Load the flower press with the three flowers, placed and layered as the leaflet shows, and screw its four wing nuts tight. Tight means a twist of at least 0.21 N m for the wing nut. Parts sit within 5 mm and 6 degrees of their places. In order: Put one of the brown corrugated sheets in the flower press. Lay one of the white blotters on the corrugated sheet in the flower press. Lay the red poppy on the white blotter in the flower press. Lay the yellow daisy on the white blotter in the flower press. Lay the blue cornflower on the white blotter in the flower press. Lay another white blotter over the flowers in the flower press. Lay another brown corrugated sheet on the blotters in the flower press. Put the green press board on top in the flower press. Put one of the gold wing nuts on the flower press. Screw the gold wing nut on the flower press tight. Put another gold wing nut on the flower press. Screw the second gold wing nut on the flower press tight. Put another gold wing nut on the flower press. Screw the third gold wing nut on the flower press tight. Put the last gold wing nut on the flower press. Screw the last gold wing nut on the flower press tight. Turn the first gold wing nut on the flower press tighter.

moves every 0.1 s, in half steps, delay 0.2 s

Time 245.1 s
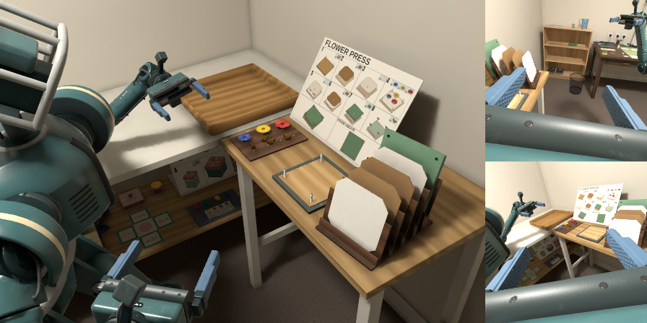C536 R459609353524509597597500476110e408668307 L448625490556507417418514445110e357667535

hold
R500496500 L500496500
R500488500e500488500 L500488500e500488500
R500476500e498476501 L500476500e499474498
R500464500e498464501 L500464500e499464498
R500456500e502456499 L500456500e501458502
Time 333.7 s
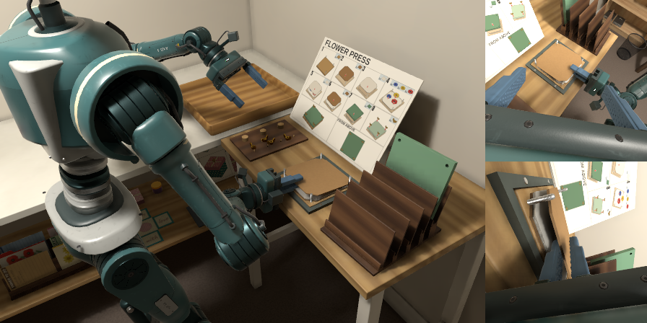C536 R518684478587512548510401506012e480643386 L490631508566562457445501416110e386616558

R463490478501500494500
R461470475506500487500
R479446470507490484500
R514422458503470482500e556434423
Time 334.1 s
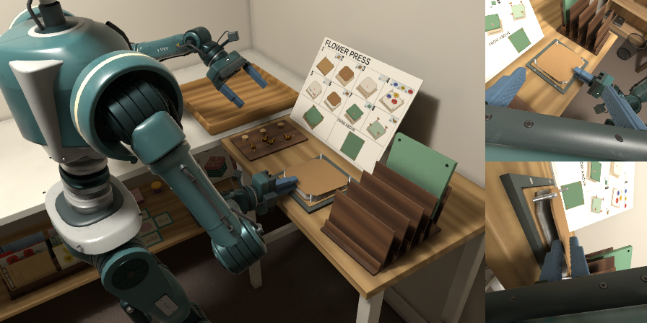C536 R513684475587510548509401506012e478643384 L490631508566562457445501417110e386616558

R541412449496454479500
R553414449489446474500
R552422454486446469532
R547430459483450466500
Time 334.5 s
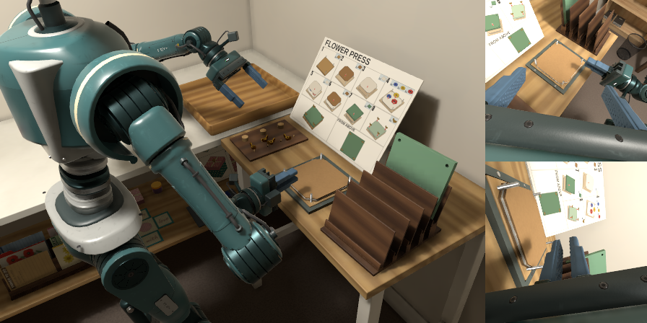C536 R515669467577499564495400504012e487631369 L490631508566562457445501417110e386616558

R543440467481456462500
R540448470479458459500
R535458473477462455500
R535464476476464454500
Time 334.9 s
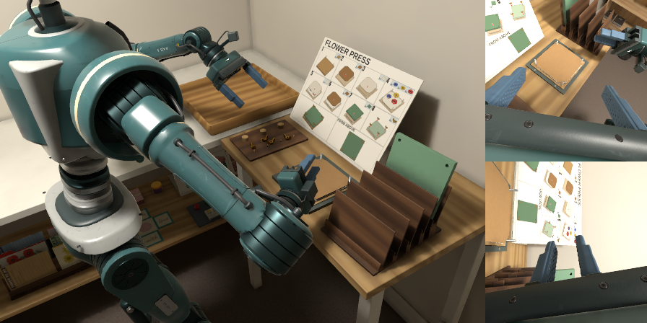C536 R525653458547493588467406510032e495606354 L490631508566562457445501416110e386616558

R532470483476466454500
R531474486473470453500
R530478488471472452500
R532480492470472451500
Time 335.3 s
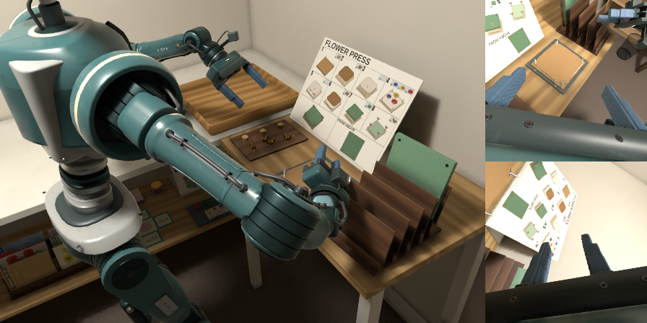C536 R533645452519499598435425512044e497594350 L490631508566562457445501416110e386616558

R532486494468474452500
R534490498466476453500
R533494501464478454500
R534496502463478455500
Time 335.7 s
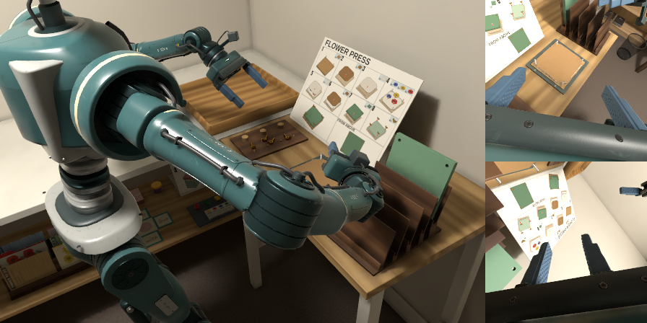C536 R540641450501518598411455509044e498588350 L490631508566562457445501416110e386616558

R535496504461480456500
R541498505458480455500
R544500506457480456500
R545500508456482459500
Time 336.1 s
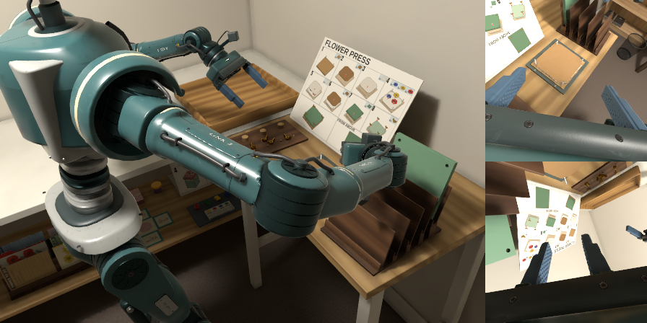C536 R549639451497549587400493500044e502585354 L490631508566562457445501416110e386616558

R546500509454484460500e530480540
R551500511452484461500
R554500511450484465500
R555500513447484467500
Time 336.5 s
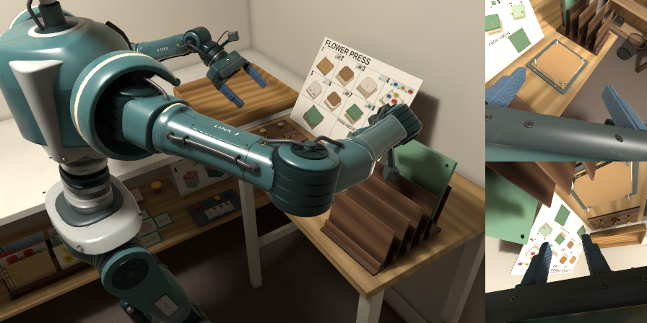C536 R557639453503572569403518486044e506583360 L490631508566562457445501416110e386616558

R556498515446484470500
R556498515448484473500
R549500514454488479500
R537502510464492484500
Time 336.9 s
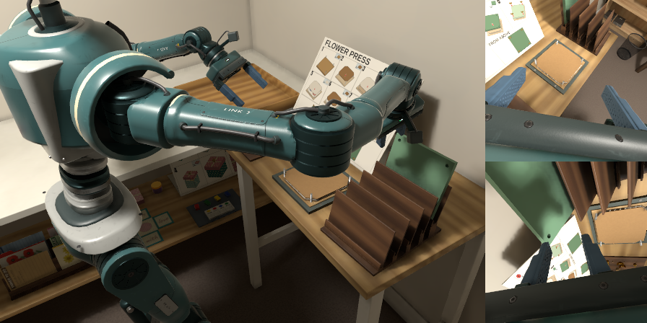C536 R569639455516591539412531464044e514579376 L490631508566562457445501416110e386616558

R522502505479494492500
R508500502491498496500
hold
hold
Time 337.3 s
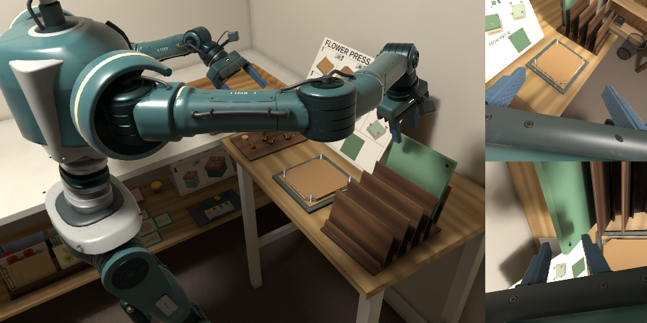C536 R578638457525596516419530450044e518576390 L490631508566562457445501416110e386616558

R500502500
R508506490
R520512476501498502500
R529520463
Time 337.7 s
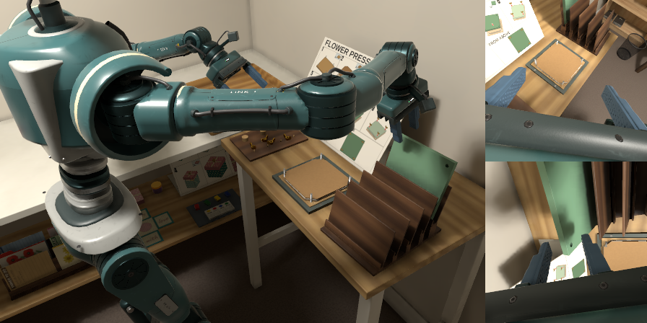C536 R578638458526596514419529449044e518576391 L490631508566562457445501416110e386616558

R532524461
R530528472501500502500
R520532490
R504528500498500504477
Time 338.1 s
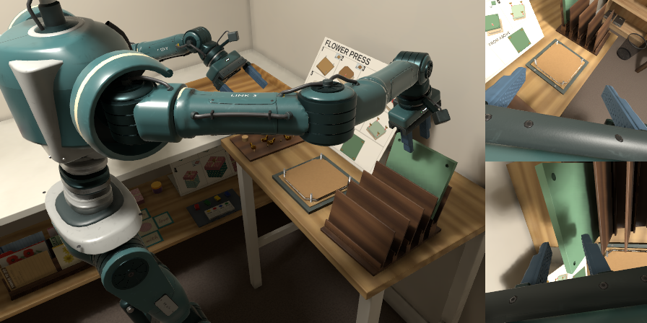C536 R584642451525596515419529449044e518579390 L490631508566562457445501416110e386616558

R489514493491500512500
R479502485486500523500
R475496482484500527500
R474496485484500524500
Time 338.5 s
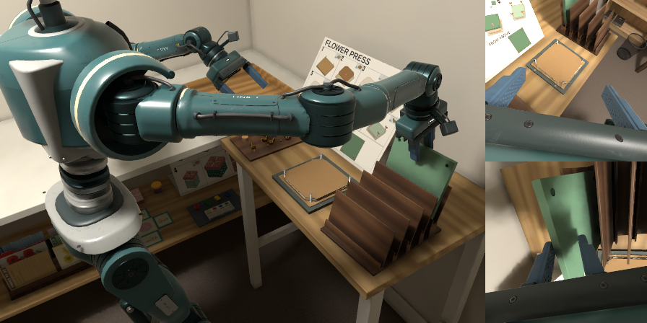C536 R585647449520597513418524448030e518581393 L490631508566562457445501416110e386616558

R475496487486500523500
R484496489489500516500
hold
hold
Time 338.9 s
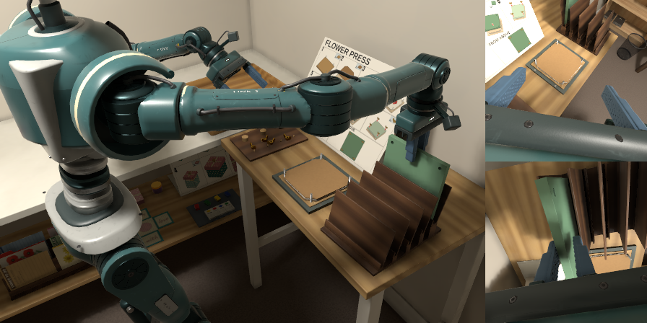C536 R580646445501600502415502447021e518581401 L490631508566562457445501416110e386616558

hold
R500500500500500500479
hold
hold
hold
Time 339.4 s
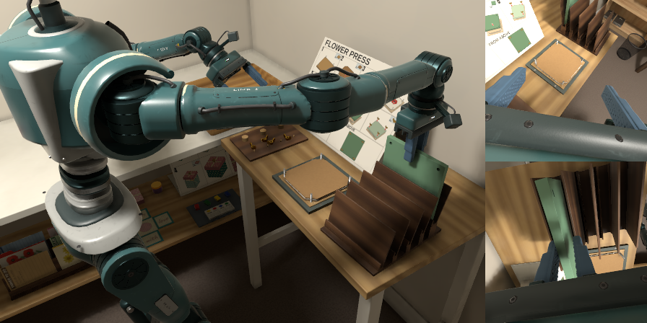C536 R579646445498600499415498447021e518581403 L490631508566562457445501416110e386616558

hold
hold
R500490500
R501472502502500499500
R503446501502500496500
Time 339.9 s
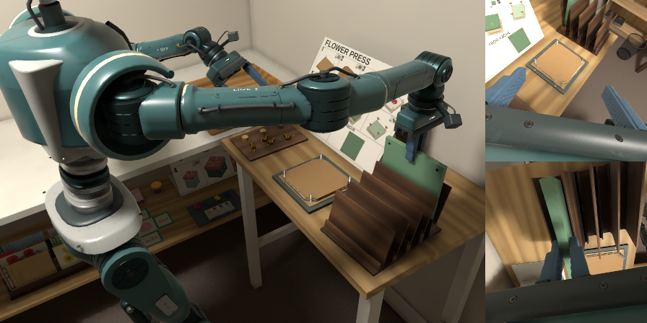C536 R579646445498600499415498447012e518581403 L490631508566562457445501416110e386616558

R503426501503500493500
R499416498505500490500e497458462
R492418495511500484500e493458436
R488430491513500483500e489466429
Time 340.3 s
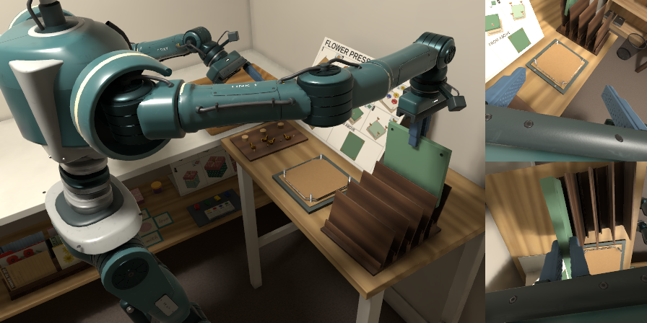C536 R579634445502600501415502447012e519576400 L490631508566562457445501417110e386616558

R488448491510500486500
R492468495506500491500
hold
R498496501
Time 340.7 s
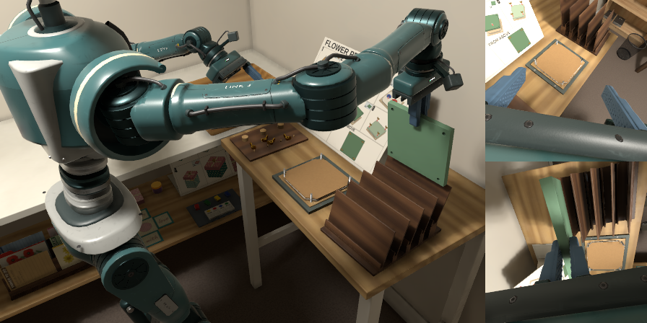C536 R577620443514599509416516447012e517569386 L490631508566562457445501417110e386616558

hold
hold
hold
R493490507510500508500
R483480515522502517500
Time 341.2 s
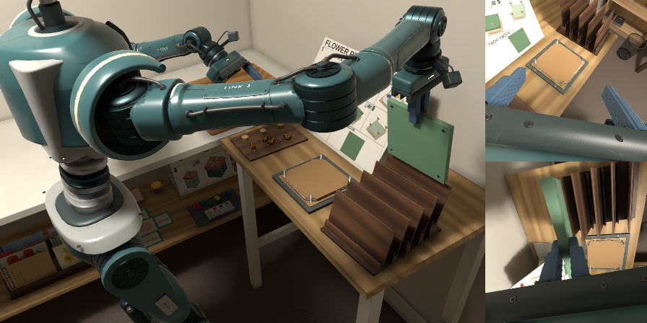C536 R577620443514599510417517448012e516568385 L490631508566562457445501416110e386615558

R475472520533506527500
R466472525540508534500
R462480526543510539500
R458494524544514541500
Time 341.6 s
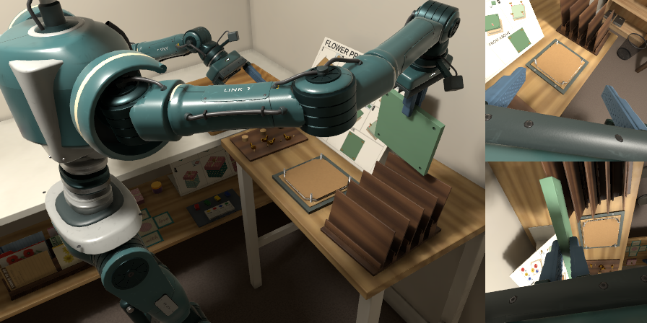C536 R573615447499596528413513453012e516569384 L490631508566562457445501417110e386615558

R455508523542518542500
R453518519541518543500
R451524516541520543500
R450528514541524543500
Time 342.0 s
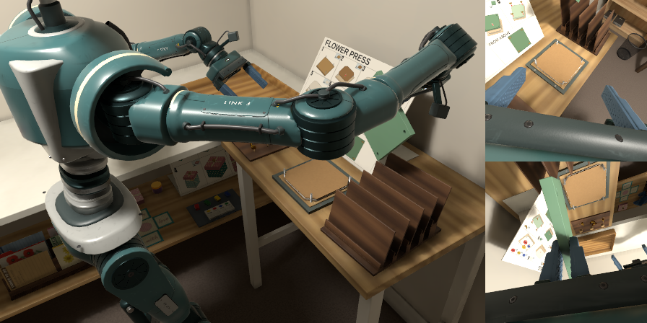C536 R563615453477578558406498466012e515575378 L490631508566562457445501417110e386615558

R449532513538526542500
R448538511536526543500
R450540510536528543500
R449542508533530543500
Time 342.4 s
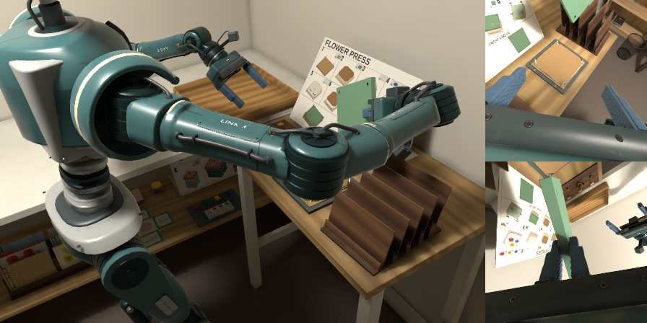C536 R553622456470548583405476480012e510584367 L490631508566562457445501417110e386615558

R449546508532532541500
R449550508532532541500
R451550509531534542500
R455550507531536542500e480534487
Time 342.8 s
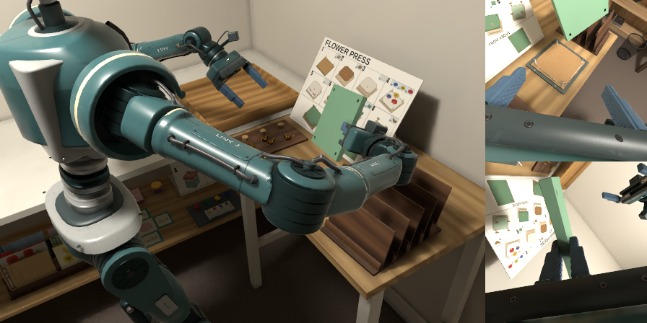C536 R542632458482516597413451492012e503591358 L490631508566562457445501417110e386615558

R456552508530536540500e483540496
R458550512528538541500e482550502
R460546515528540541500e481558507
R461546517527542540500e474570511
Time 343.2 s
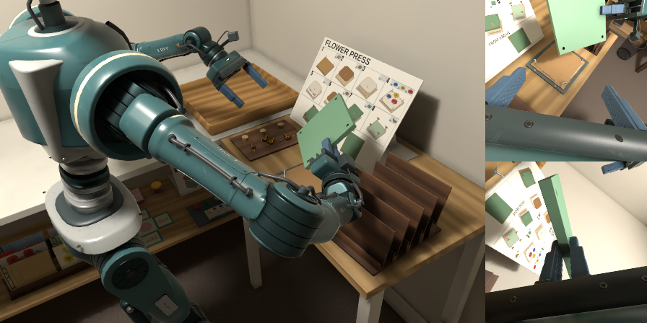C536 R532643460508493599431428501012e499598355 L490631508566562457445501417110e386615558

R466550521523542537500
R470558523521544538500
R474564526519546538500
R474570530517546539500
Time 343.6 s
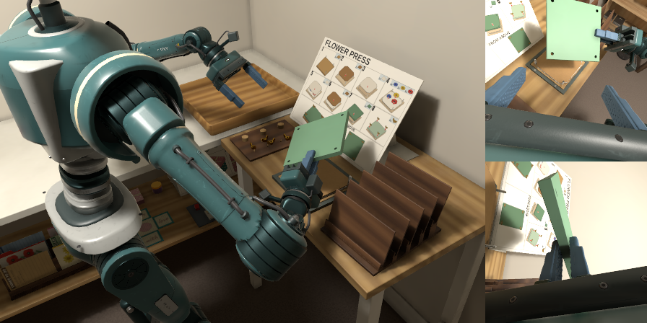C536 R524654464543483588456410504012e493613357 L490631508566562457445501416110e386616558

R476572538516546537500
R480566540514546534500
R484554538509540530500e446568576
R489544532505532523500
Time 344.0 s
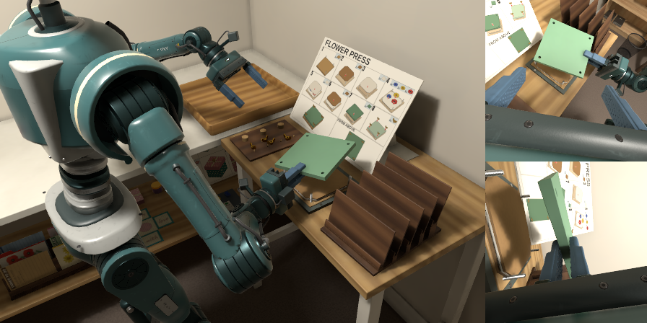C536 R518670471575490565485401503012e480635368 L490631508566562457445501416110e386615558

R497532521503518512500
R498528508501508506500
R500514500
R500504500
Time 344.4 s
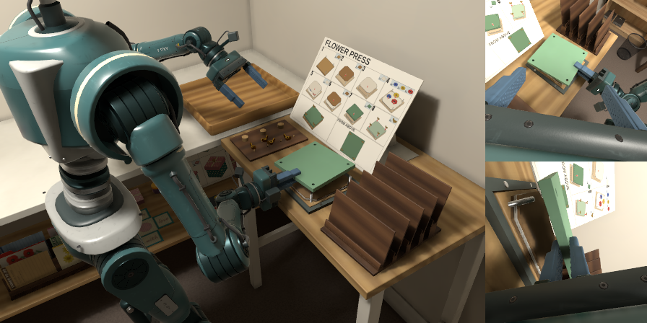C536 R516679477588501548500400502012e470646382 L490631508566562457445501416110e386616558

hold
hold
R500498500502506496500
R502500499502514496500
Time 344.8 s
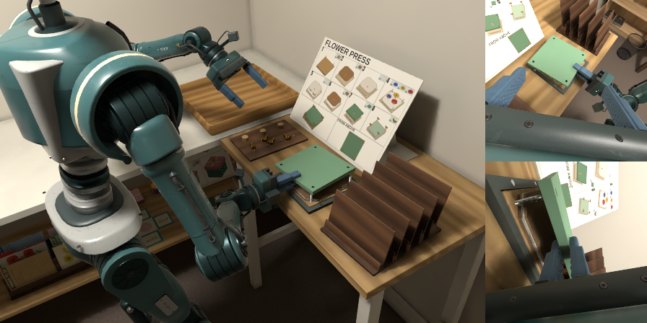C536 R516680477588502547501400502012e470647383 L490631508566562457445501417110e386616558

R502502499503516498500
R501502497502514499500
R499500498
hold
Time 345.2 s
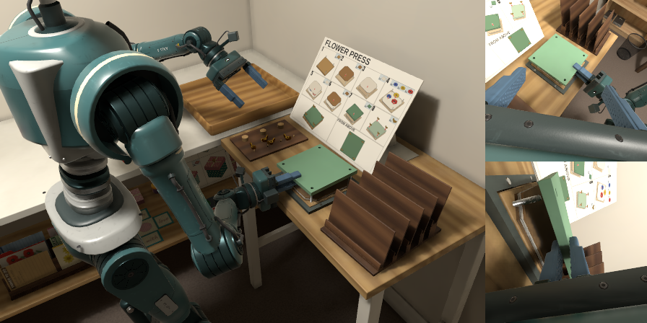C536 R517681477592500539499400500012e467649387 L490631508566562457445501416110e386616558

hold
hold
R500500500502502499500
R500502500
R500506500
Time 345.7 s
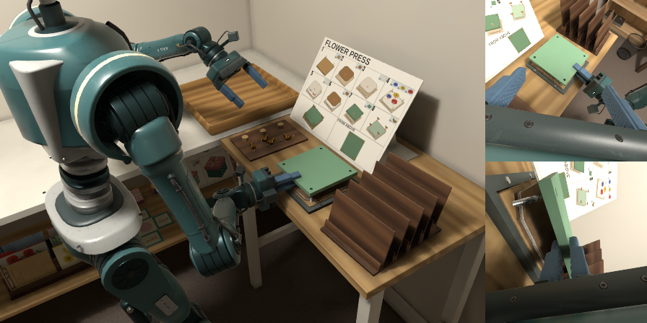C536 R517681476593500537500400500012e466649388 L490631508566562457445501416110e386616558

R502508499
R500508500
hold
hold
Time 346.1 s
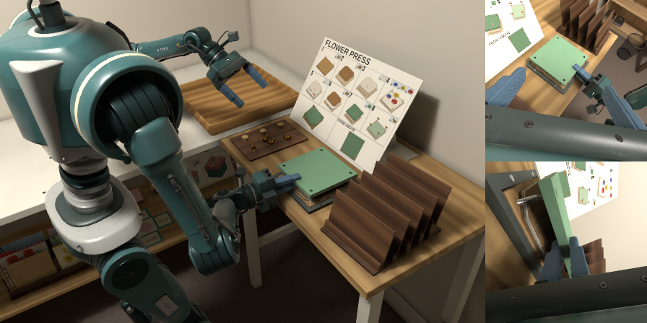C536 R517682476593500536500400500012e465650389 L490631508566562457445501416110e386616558

R500500500
hold
R500500500500500500510
R500498500500500500508
hold
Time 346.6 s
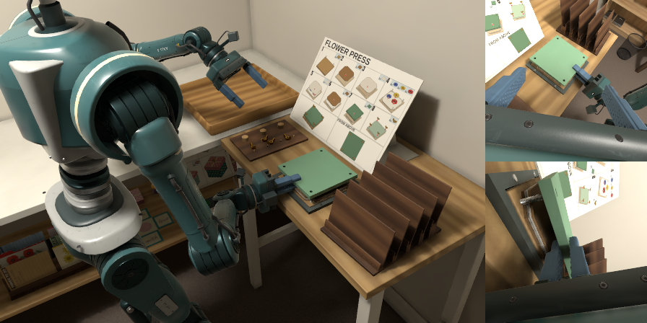C536 R517683476593500536500400500012e465650389 L490631508566562457445501416110e386616558

R500500500
R497500499
R489500493
R478500488500500500509
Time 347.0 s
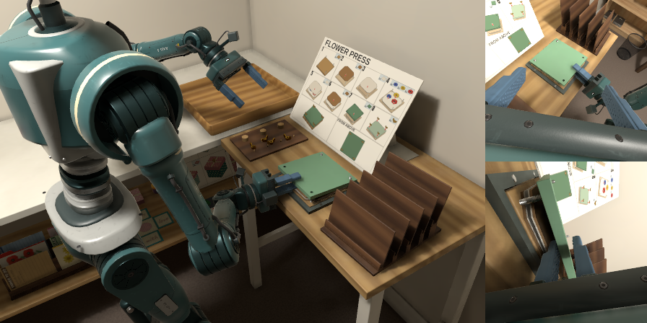C536 R517683476593500536500400500020e465650389 L490631508566562457445501416110e386616558

R480502491
R486506492500500500507
R482512490
R474512485e494500490
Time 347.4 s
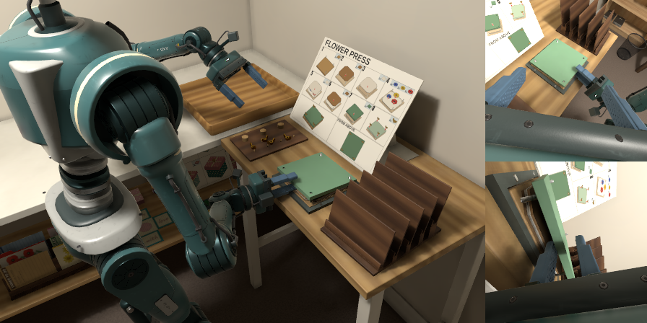C536 R514682475593499536499400500028e464650388 L490631508566562457445501417110e386616558

R461508479e491498482
R458492477500500500500
R466468483507506493500
R477440489517512485500
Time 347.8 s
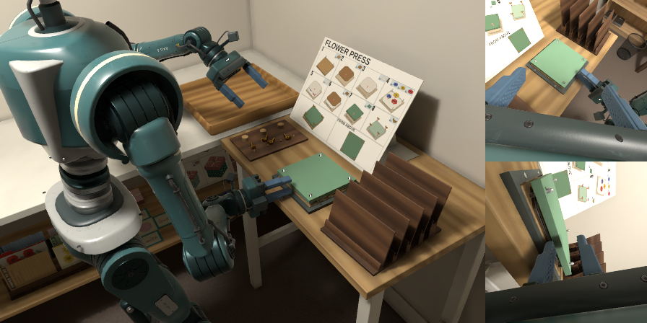C536 R509683472593499536499400500032e462650385 L490631508566562457445501417110e386616558

R478404480523518472500
R477374467524526459500e493504504
R480358449518532449500e503500505
R483356438508538441500e506498499
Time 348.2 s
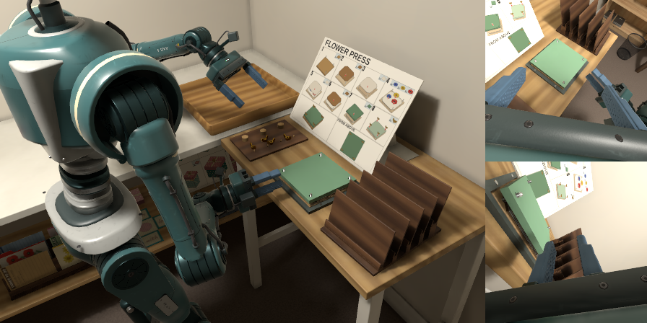C536 R502670468595485528487401490032e459651384 L490631508566562457445501417110e386616558

R479360435499542434500e486500492
R472366440493544431500e477502489
R463378448490546434500e478502490
R458386455487548433500e493500493
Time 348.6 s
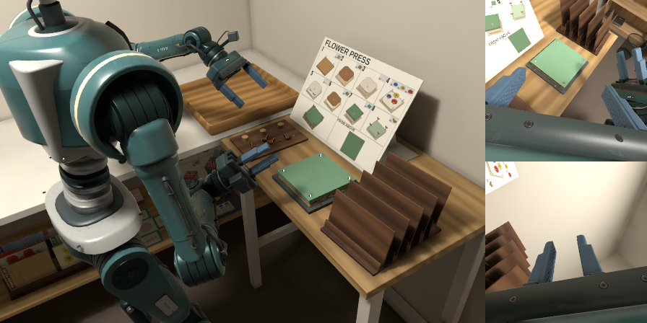C536 R498639456583445502445417492032e458651383 L490631508566562457445501417110e386616558

R452402464488548435500e514496496
R446414470491550435500e528494497
R444428474494550438500e531492497
R443442476499552437500e533490496
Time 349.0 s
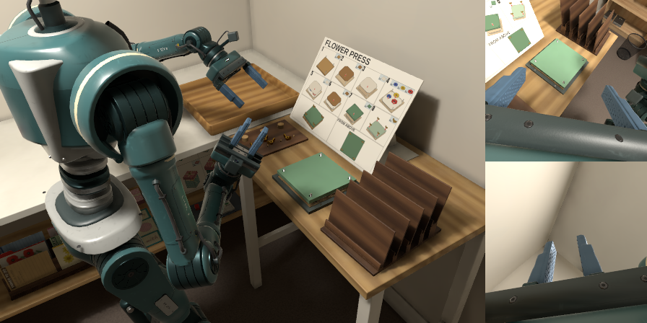C536 R489615446545412486415453522032e456650381 L490631508566562457445501417110e386616558

R445458480503554440500
R449472482505554440500
R453484482509554443500
R459496483512554443500 L497504502501500502460
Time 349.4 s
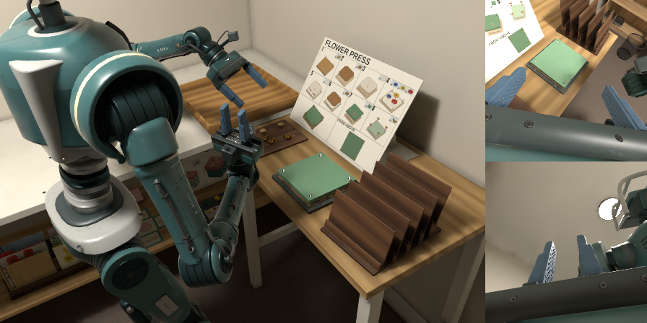C536 R477602441494402479418493557032e463648380 L490631508566562457445501416110e386616558

R467508488513554445500 L480520510507504507460
R473518491513556445500 L462538521513508513460
R481526495513558445500 L446552531519510519460
R488534500511558449500 L438560533523512521460
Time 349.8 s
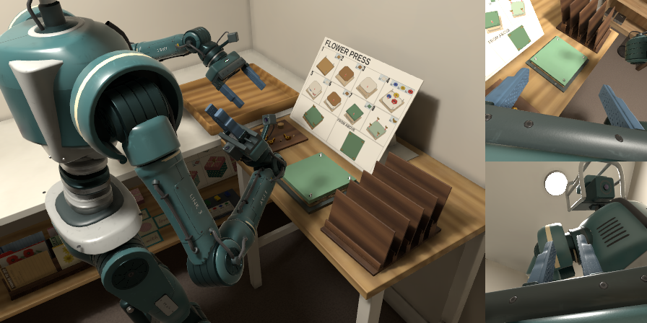C536 R468600438446417485450517585032e468646377 L488633509564564458444501417097e385615558

R495544508506560449500e498482459 L435564536524512523460
R502552511502560450500e491480451 L435564536523512526460
R511562514497560450500e479480447 L435562536523512526500
R521570515491560451500 L436560537524512523500
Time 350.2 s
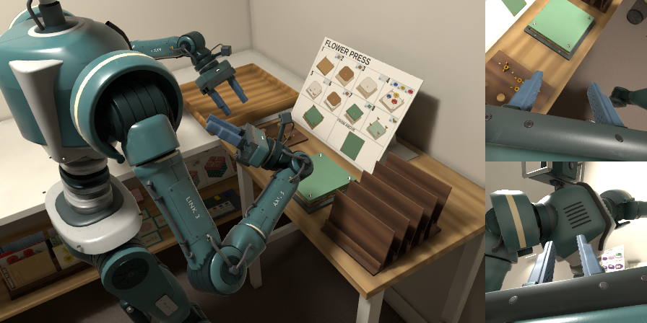C536 R465608438417446512501520598032e468642370 L475646516550579464437505423061e378612561

R532576511485562453500 L434560538524514523500
R543580501479562454500 L434562538523512526500
R554582488474560455500 L434562538523512526500
R560584475471558457500 L434560538522512524500
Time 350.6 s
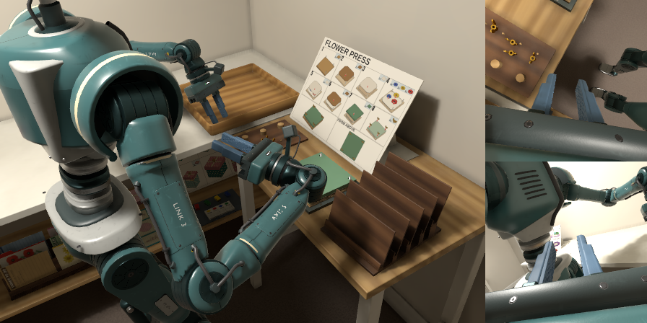C536 R470623440418480553551516585032e462638358 L461659524531592475429506430030e373610562

R563578461468554459500 L434558538524512523500
R562570452468548463500 L436558537524512523500
R551552457473538472500 L445550532520510521500
R535534469481526481500 L457538526515508517500
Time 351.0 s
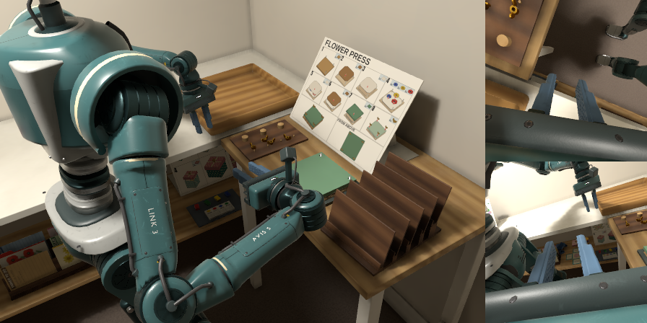C536 R482640435448519583585508552032e449631347 L447672532512599490422503438030e369610563

R518518484492512491500 L476520515508504509500
R505506497498504497500 L493506504
L500500500
hold
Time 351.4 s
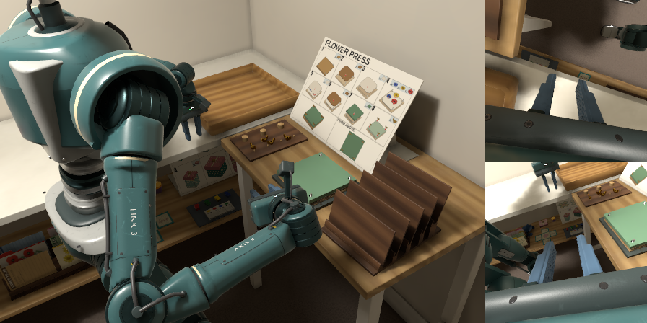C536 R490649428470537588594500533032e441628343 L437680538500600501418500443030e368610562

hold
hold
hold
R498500501 L502500499
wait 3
B502498500
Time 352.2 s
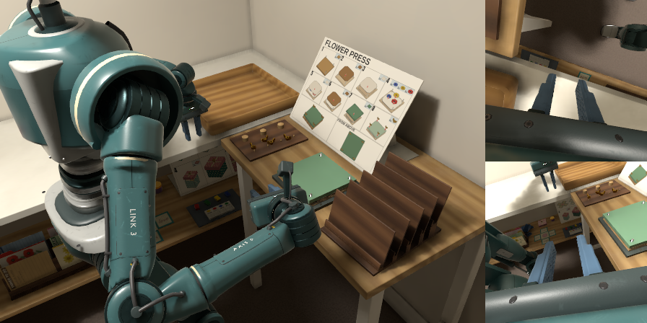C536 R490649428470538588595500532032e441628343 L437680538500600501418500443030e368610562

B507494500
B513487500
B519480499
B525474499
B529470499
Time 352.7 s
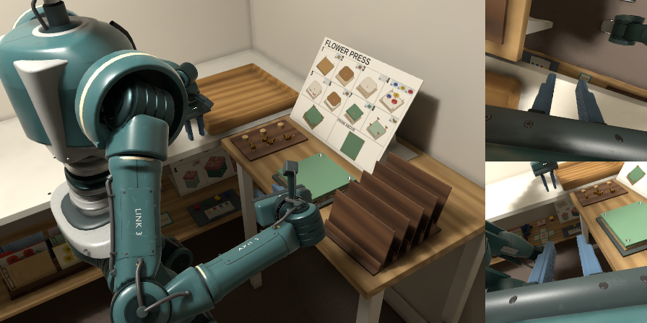C536 R494649428470538588595499532032e445628343 L441680537500600501418501443030e372610562

B532467500
B533466500
B532467499
B531469499
